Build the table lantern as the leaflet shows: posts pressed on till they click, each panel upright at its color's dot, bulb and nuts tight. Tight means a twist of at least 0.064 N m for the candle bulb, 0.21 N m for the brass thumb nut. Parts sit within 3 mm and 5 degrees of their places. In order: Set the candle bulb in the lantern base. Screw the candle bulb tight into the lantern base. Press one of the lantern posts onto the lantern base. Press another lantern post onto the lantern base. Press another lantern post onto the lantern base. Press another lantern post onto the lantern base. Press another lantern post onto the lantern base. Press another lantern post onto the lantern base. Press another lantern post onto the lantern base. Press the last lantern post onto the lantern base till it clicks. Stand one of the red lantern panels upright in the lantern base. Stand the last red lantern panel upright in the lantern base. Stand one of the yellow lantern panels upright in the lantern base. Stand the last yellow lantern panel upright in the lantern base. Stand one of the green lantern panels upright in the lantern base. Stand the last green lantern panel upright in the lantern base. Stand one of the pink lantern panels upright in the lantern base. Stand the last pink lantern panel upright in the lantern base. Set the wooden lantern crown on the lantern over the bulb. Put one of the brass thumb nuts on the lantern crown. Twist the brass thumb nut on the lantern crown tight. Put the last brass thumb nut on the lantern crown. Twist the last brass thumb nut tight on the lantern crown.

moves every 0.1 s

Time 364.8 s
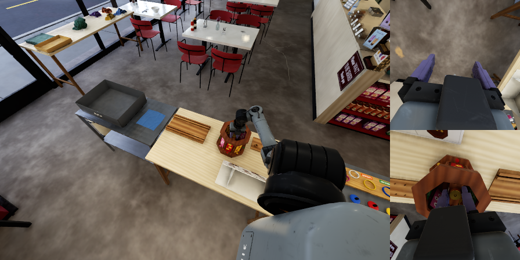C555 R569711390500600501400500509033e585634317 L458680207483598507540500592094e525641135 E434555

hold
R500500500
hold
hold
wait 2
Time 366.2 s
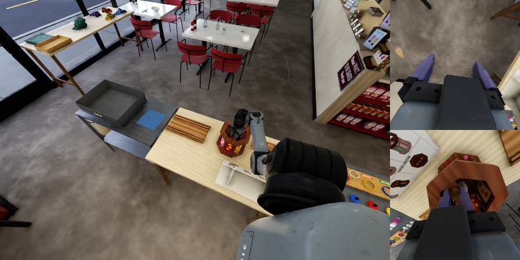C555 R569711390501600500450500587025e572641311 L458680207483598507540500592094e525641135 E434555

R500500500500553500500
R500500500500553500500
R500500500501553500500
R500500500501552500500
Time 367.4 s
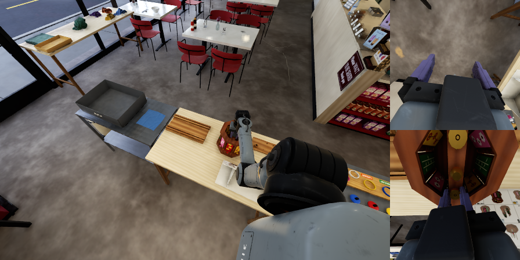C555 R569711390500600500594500466025e558646301 L458680207483598507540500592094e525641135 E434555

R500500500500553500500
R500500500500552500500
R500500500500552500500
R500500500500552500500
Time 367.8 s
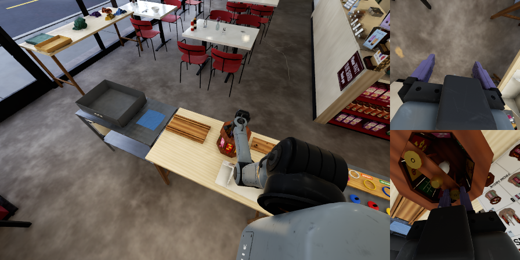C555 R569711390500600500539500408025e556646302 L458680207483598507540500592094e525641135 E434555

R500500500500553500500
R500500500500553500500
R500500500500552500500
R500500500500552500500
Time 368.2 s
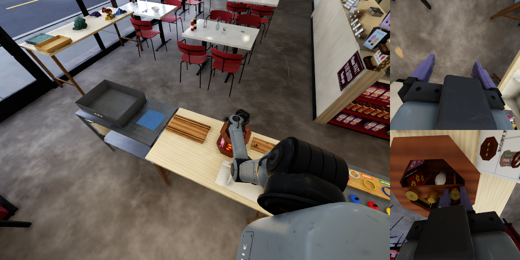C555 R569711390500600500460500408025e553645306 L458680207483598507540500592094e525641135 E434555

R500500500500553500500
R500500500500553500500
R500500501501552500500
R500500500501549500500
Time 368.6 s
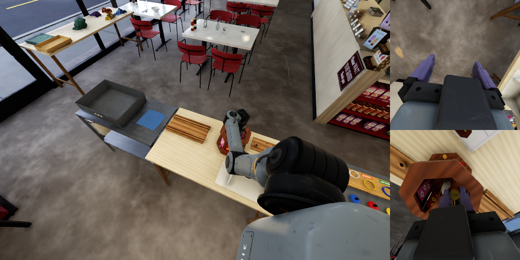C555 R569712390500600500406500465025e547641313 L458680207483598507540500592094e525641135 E434555

R500500500500531500500
hold
R500500500500503500500
hold
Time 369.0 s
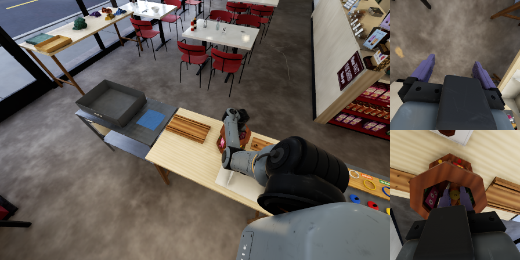C555 R569712390500600500400500491025e544640316 L458680207483598507540500592094e525641135 E434555

R500500500500501500519
hold
hold
hold
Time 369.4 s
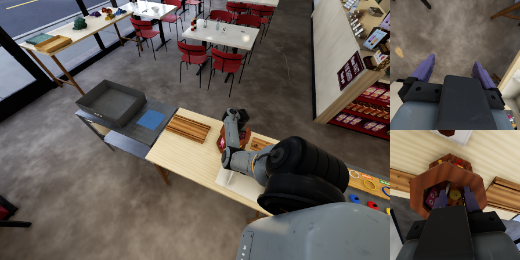C555 R569712390500600500400500492044e544640316 L458680207483598507540500592094e525641135 E434555

hold
hold
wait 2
R501488501e515504495
R502477500e529507491
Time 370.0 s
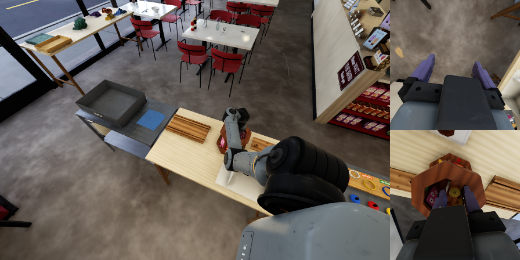C555 R570708390500600500400500492044e546640315 L458680207483598507540500592094e525641135 E434555

R508474497e540507488
R514474494e546506485
R525479488e541506480
R535486483e531505478
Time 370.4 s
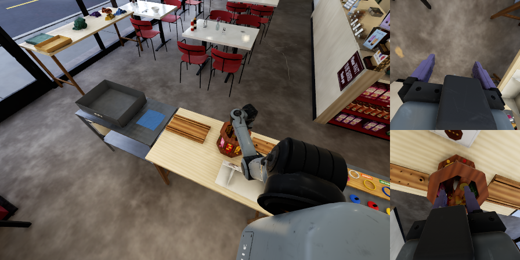C555 R578698387501600501400501492044e564643309 L458680207483598507540500592094e525641135 E434555

R541490480
R543491481
R543491481
R541492482
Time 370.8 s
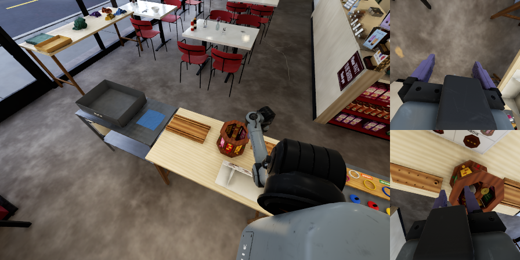C555 R597694378500600501400500492044e575644301 L458680207483598507540500592094e525641135 E434555

R535493485
R525495489
R513498494
hold
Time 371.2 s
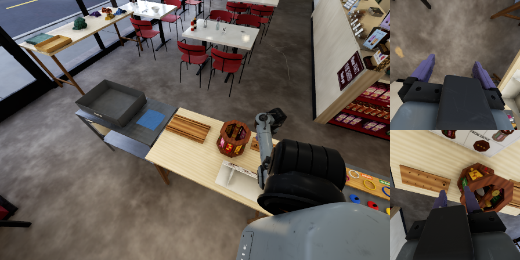C555 R606692374500600500400500492044e579643298 L458680207483598507540500592094e525641135 E434555

R500500500
hold
hold
hold
